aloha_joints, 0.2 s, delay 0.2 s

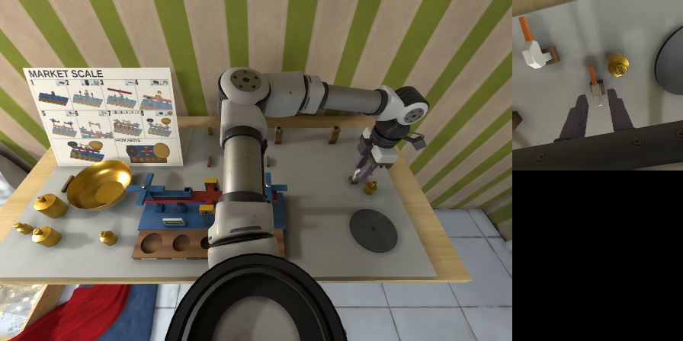R joints -9 102 98 98 79 84 2, 646 -318 73, -1 5 -100, -100 -2 1, 29. Torso joints 651. Base. Head 0 52. Camera 245 0 585, 61 0 -79, 0 -100 0
[-0.166, 1.775, 1.713, 1.710, 1.374, 1.459, 0.040, 0.26, 0.651, 0.000, 0.000, 0.000, -0.002, 0.909]

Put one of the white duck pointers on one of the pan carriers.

[-0.164, 1.763, 1.728, 1.711, 1.390, 1.445, 0.036, 0.00, 0.651, 0.000, 0.000, 0.000, -0.003, 0.909]
